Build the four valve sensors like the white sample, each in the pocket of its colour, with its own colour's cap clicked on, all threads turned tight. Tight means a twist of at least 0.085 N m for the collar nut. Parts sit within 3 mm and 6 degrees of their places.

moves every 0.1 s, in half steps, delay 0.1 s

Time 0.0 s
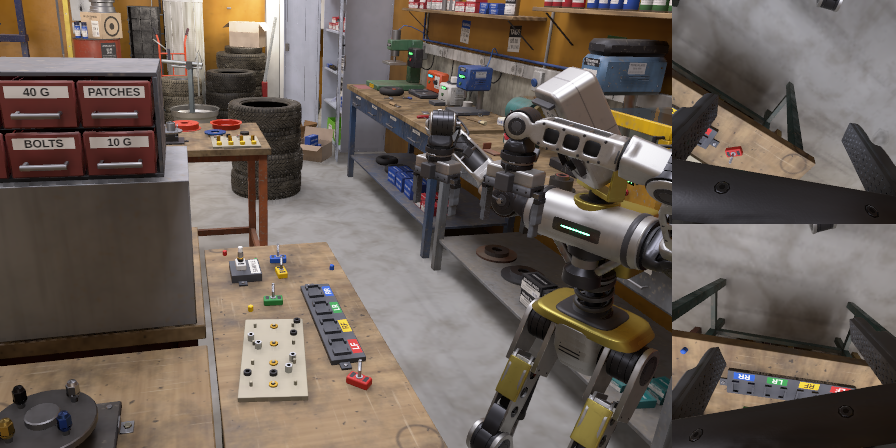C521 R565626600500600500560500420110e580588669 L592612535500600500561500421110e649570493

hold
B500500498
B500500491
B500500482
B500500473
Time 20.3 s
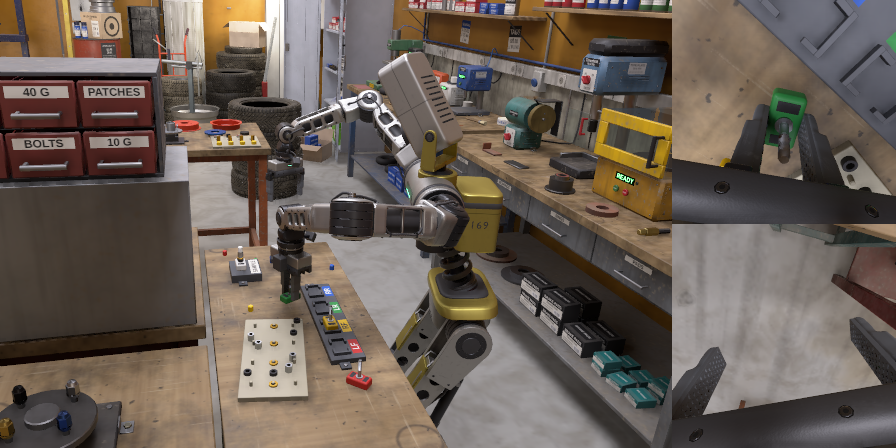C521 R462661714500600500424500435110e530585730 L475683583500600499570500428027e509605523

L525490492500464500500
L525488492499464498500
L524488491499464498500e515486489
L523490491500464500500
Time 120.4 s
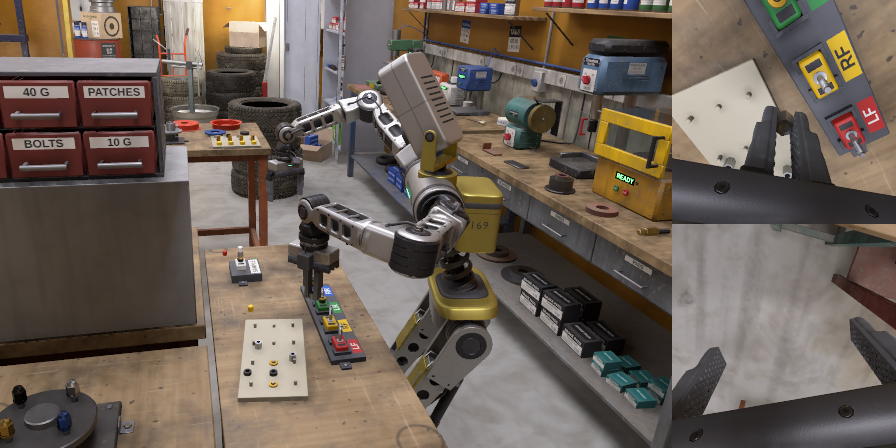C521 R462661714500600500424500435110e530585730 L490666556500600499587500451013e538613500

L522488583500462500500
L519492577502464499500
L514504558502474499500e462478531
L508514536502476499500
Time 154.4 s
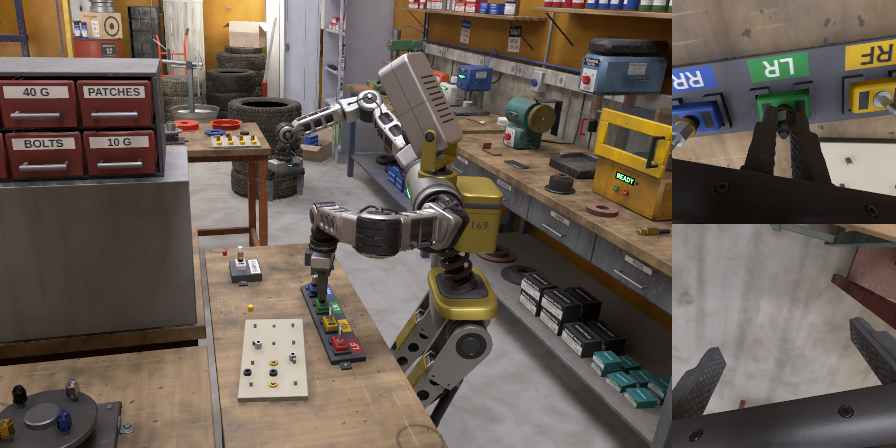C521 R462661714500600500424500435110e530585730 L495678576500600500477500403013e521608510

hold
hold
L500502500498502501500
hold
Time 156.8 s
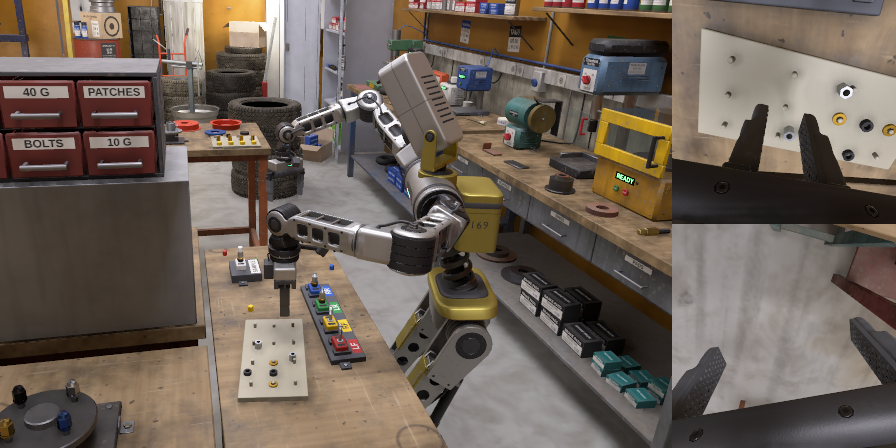C521 R462661714500600500424500435110e530585730 L473668535500600500513500401029e536612501

L455522420498462501500
L455522420500462500500
L456524421500464500500
L458526427498466501500
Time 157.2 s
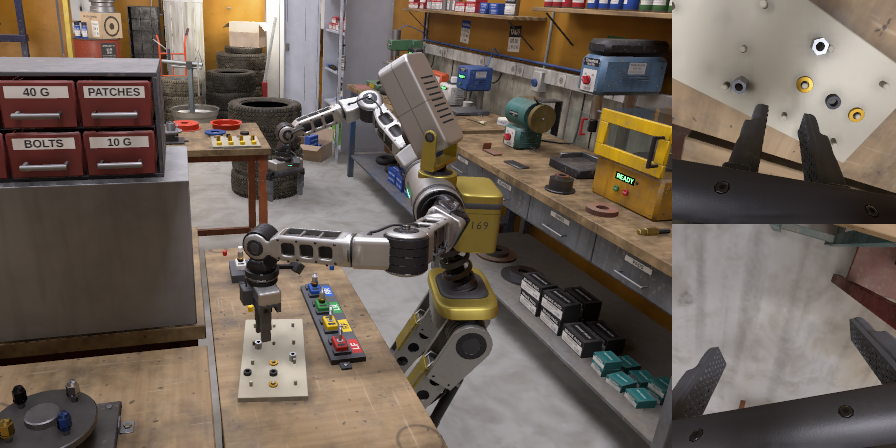C521 R462661714500600500424500435110e530585730 L463673517501600500541500409029e534613501

L470530446498474501500
L482530467499484503500
L490518485499494503500
hold
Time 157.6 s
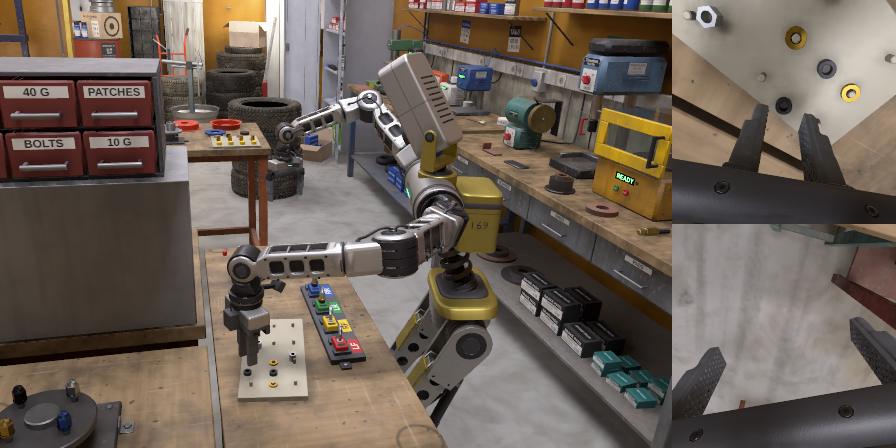C521 R462661714500600500424500435110e530585730 L458679506500600500556500417029e529615504

hold
hold
L499510503
L499520503
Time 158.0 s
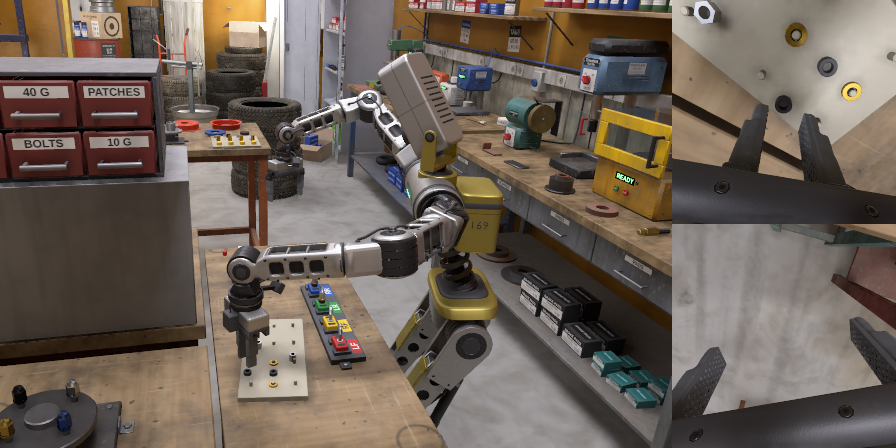C521 R462661714500600500424500435110e530585730 L457679506500600500556500417029e529615504

L501522502
L500518500
L500516500
L500516500
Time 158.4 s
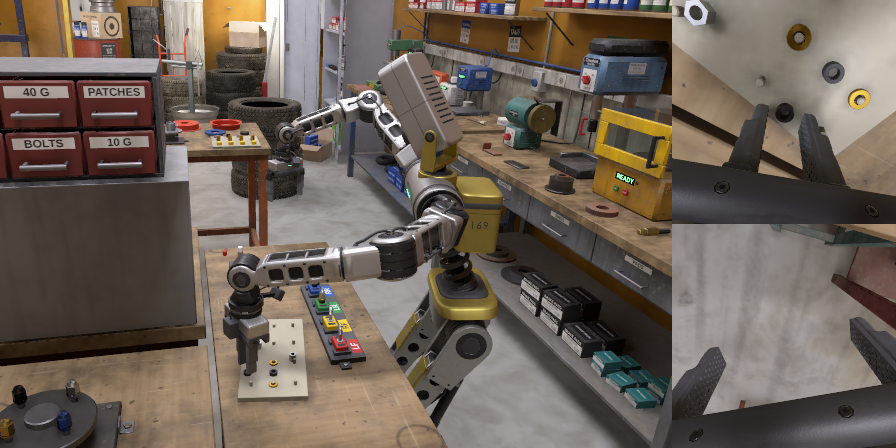C521 R462661714500600500424500435110e530585730 L457684507500600500556500417029e529617504

L500514500
L500514500
hold
hold
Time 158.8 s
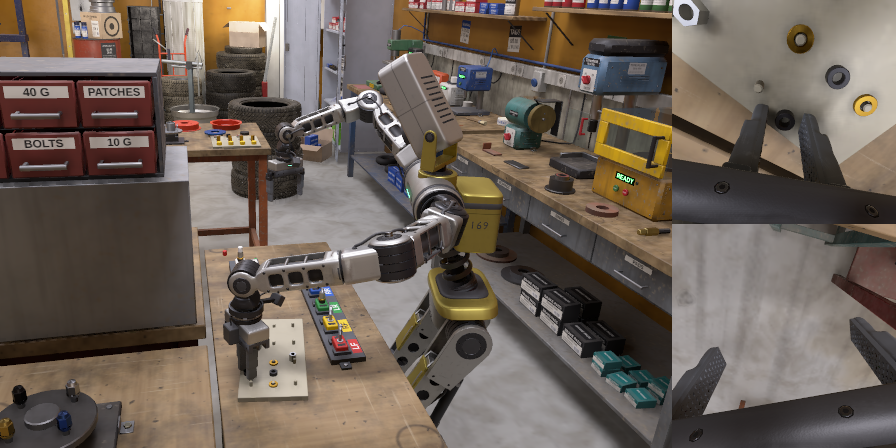C521 R462661714500600500424500435110e530585730 L457687507500600500556500417029e528618504

L500500500500500500471
hold
hold
hold
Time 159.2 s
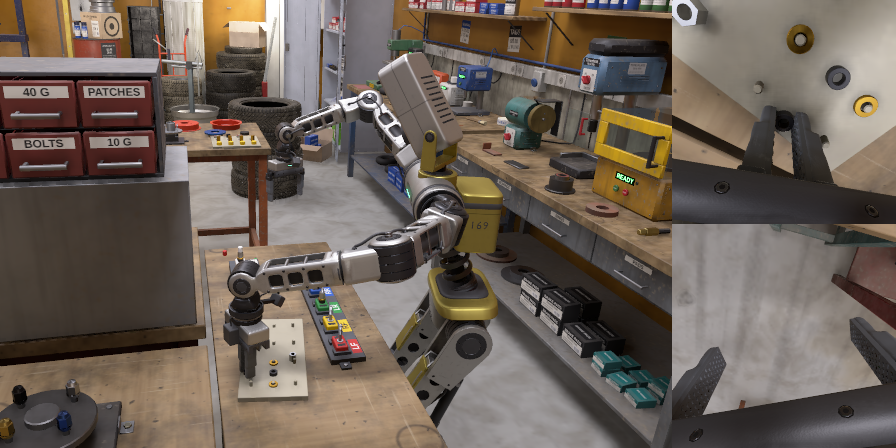C521 R462661714500600500424500435110e530585730 L457687507500600500556500417016e528618504

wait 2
L503476501e502486499
L508454507
L525450528
L543456548
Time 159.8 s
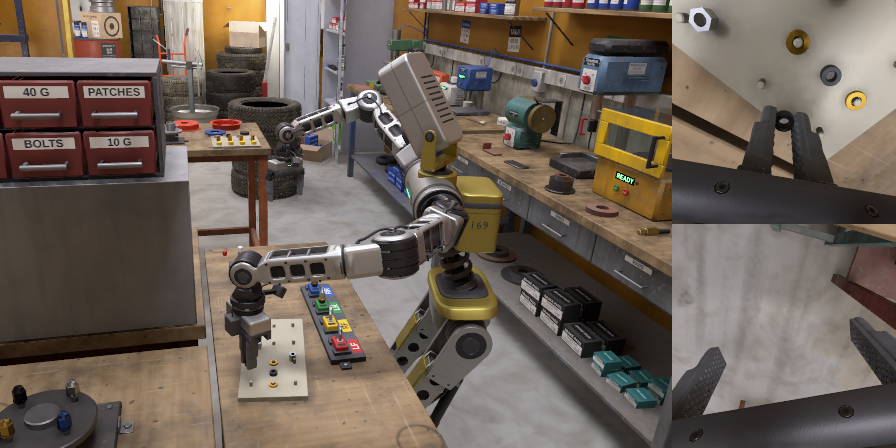C521 R462661714500600500424500435110e530585730 L459681508499600500556500417016e529615503

L556464562
L564472569
L566476573
L566476573
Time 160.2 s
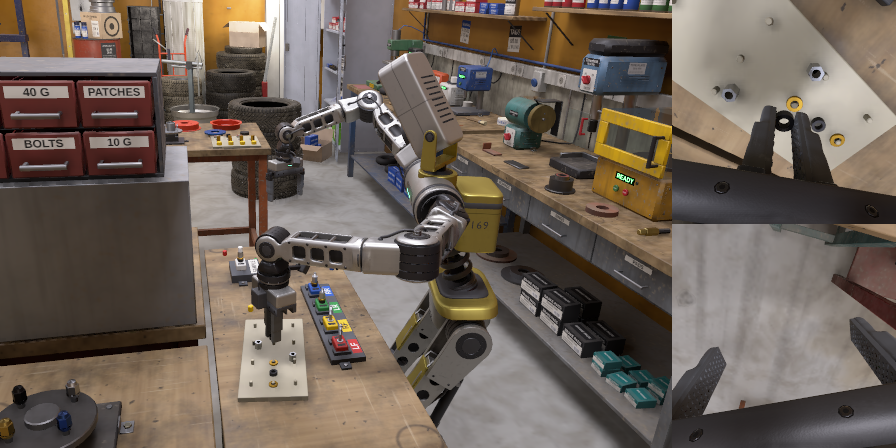C521 R462661714500600500424500435110e530585730 L470674520499600499556500417016e539615499

L566478573
L566478573
L566476573
L565478571e508490498
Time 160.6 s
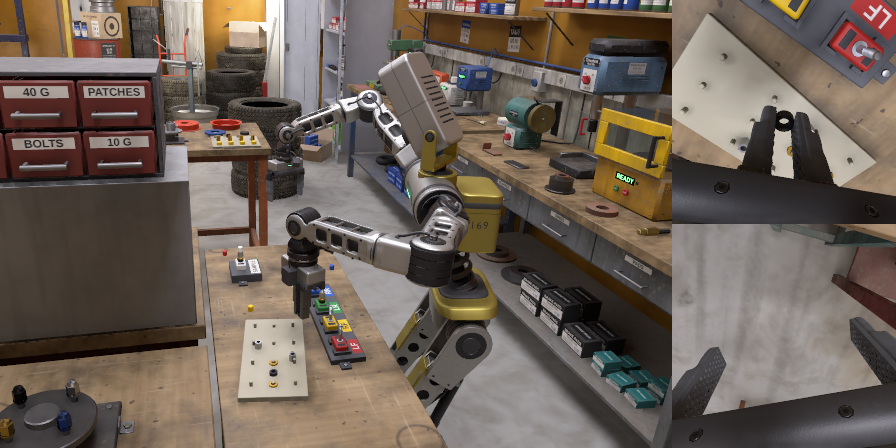C521 R462661714500600500424500435110e530585730 L486668538499600499556500417016e545615497

L561482568
L556488562
L539500545
L524510526
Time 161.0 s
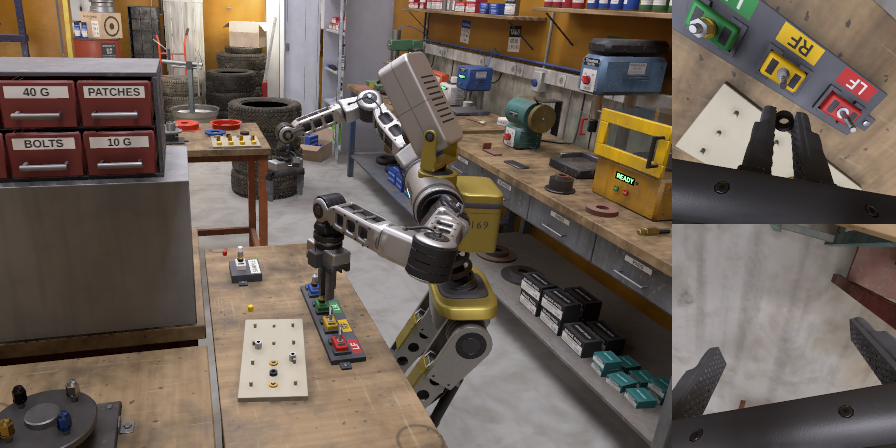C521 R462661714500600500424500435110e530585730 L499665552499600499556500417016e545614497

L510510513
hold
hold
hold
hold
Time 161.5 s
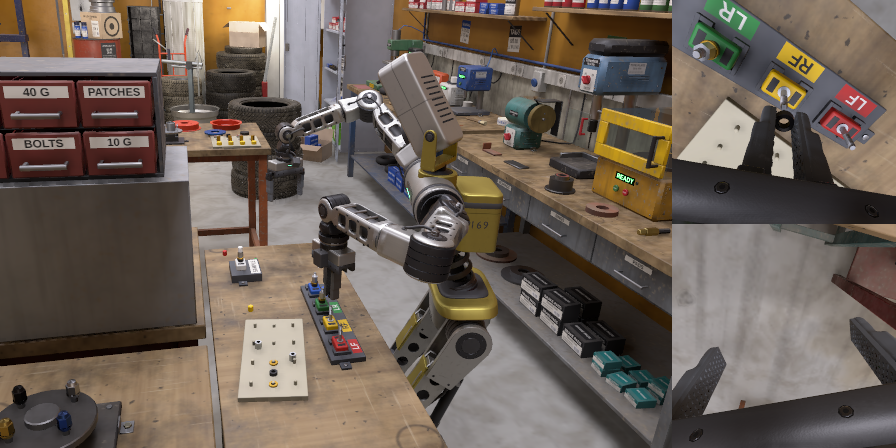C521 R462661714500600500424500435110e530585730 L501666554499600500556500417016e544613497

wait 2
L499502498
hold
L500500500
hold
L500500500
L500508500
L501518502
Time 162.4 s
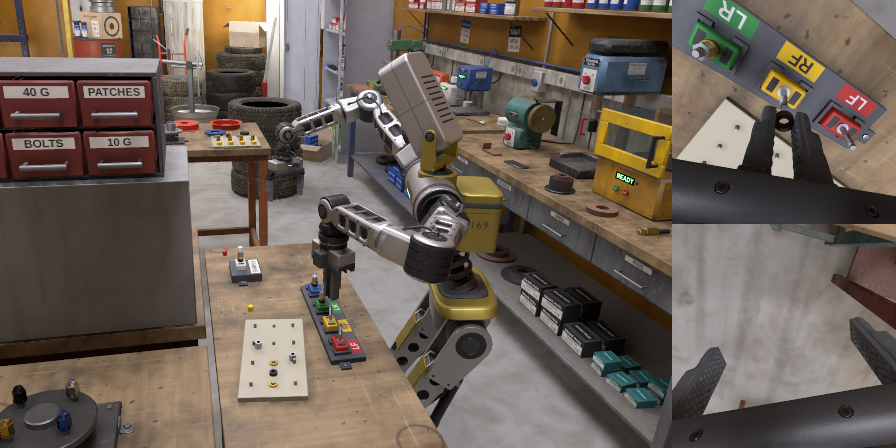C521 R462661714500600500424500435110e530585730 L501667554499600500556500417016e545614497

L501520502
L501520502
L501522502
L502524499
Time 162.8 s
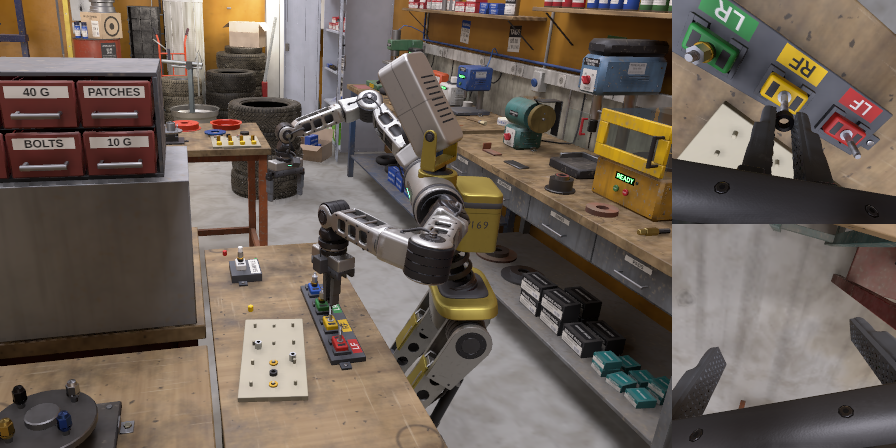C521 R462661714500600500424500435110e530585730 L501671555499600500556500417016e544615497

L500528500
L500536500
L500538500
L500532500
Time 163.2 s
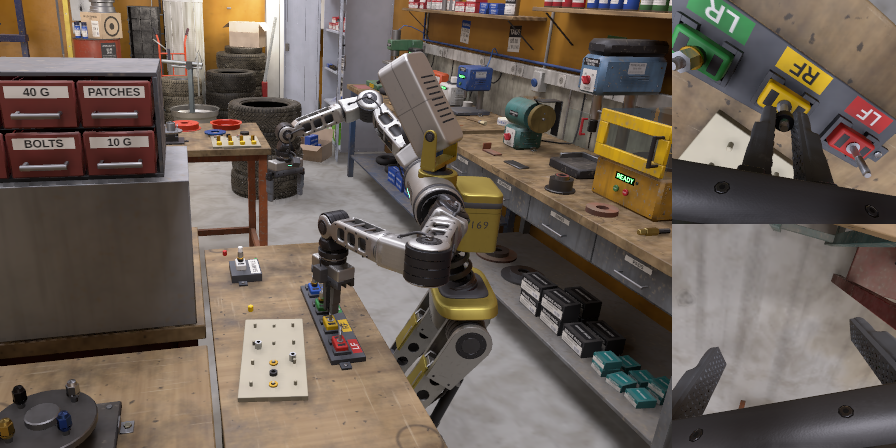C521 R462661714500600500424500435110e530585730 L501677555500600499556500417016e544616497

L500518500
hold
hold
hold
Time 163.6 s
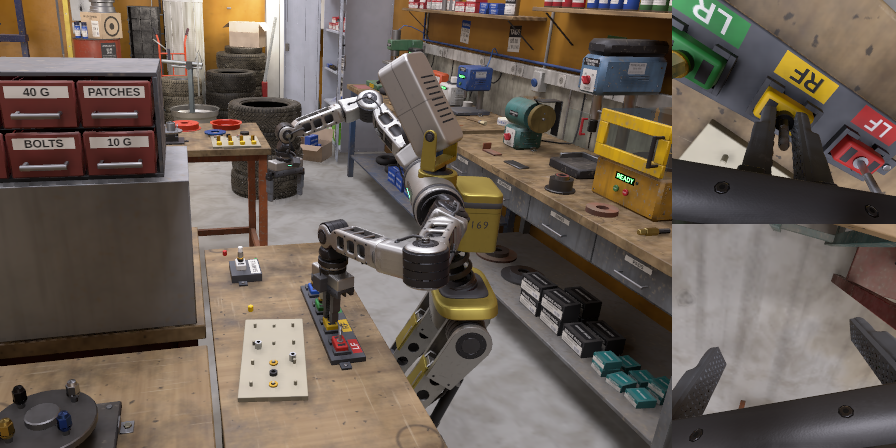C521 R462661714500600500424500435110e530585730 L501682555499600500556500417016e543617497

L500500500500500500514
hold
hold
hold
L500486500
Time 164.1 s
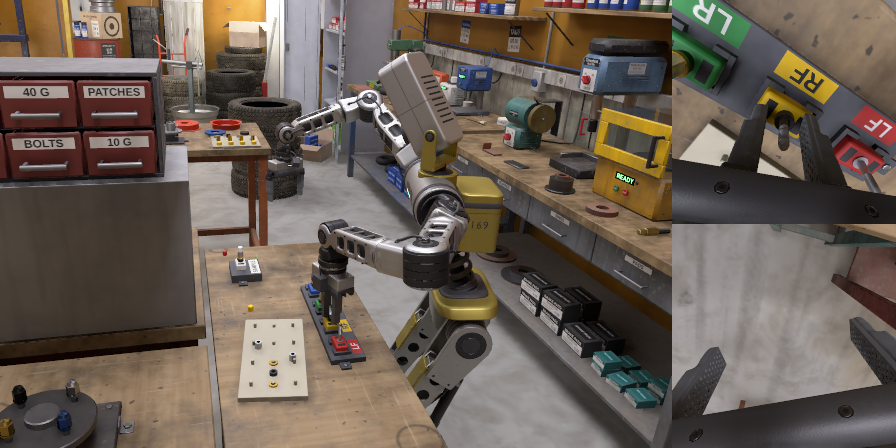C521 R462661714500600500424500435110e530585730 L501682555499600500556500417030e543617497

L500460500
L500440500e504480503
L500432500
L492442488499498498500
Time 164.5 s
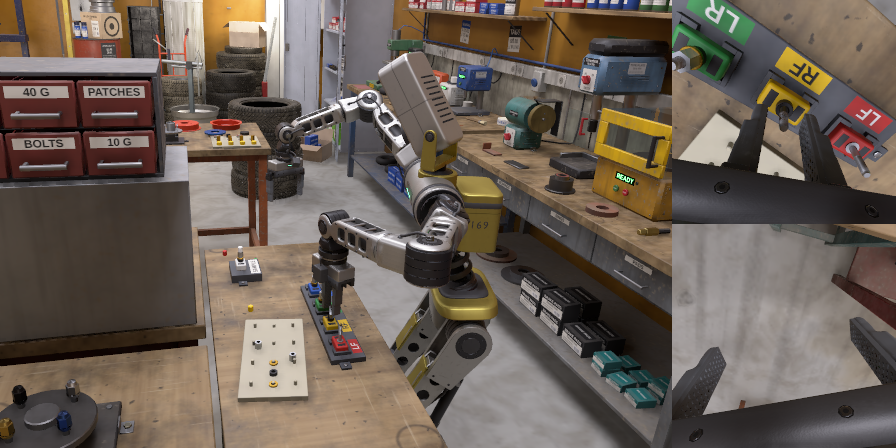C521 R462661714500600500424500435110e530585730 L501676555499600500556500417030e544615497

L478462473499494498500
L463486455500490500500
L450508437500486500500
L443522427500486500500
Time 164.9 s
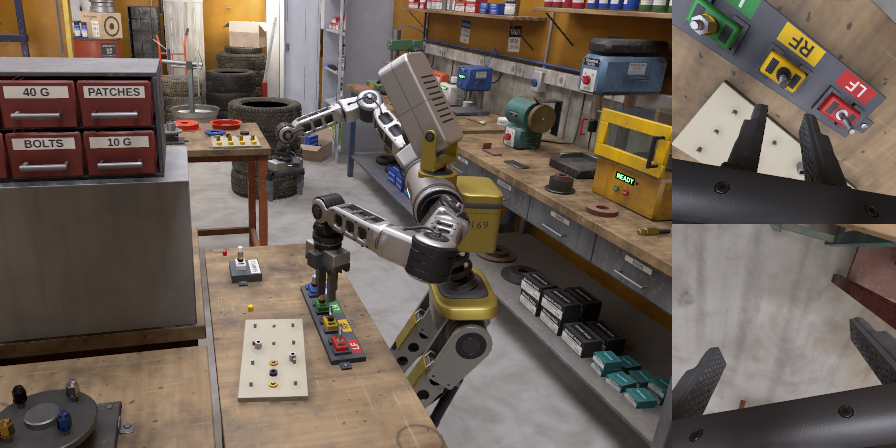C521 R462661714500600500424500435110e530585730 L496665549500600500560500420030e546614497

L441526426500486500500
L441526426500484500500
L441526426498484501500
L441526428498486501500
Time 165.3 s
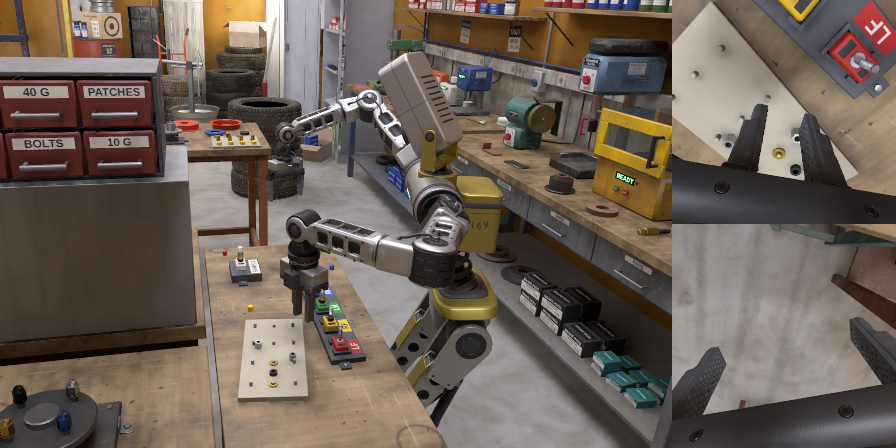C521 R462661714500600500424500435110e530585730 L483670533501600500569500427030e546616497

L446528433499486503500e477492509
L457530447499488503500
L473528466498492501500
L486524485
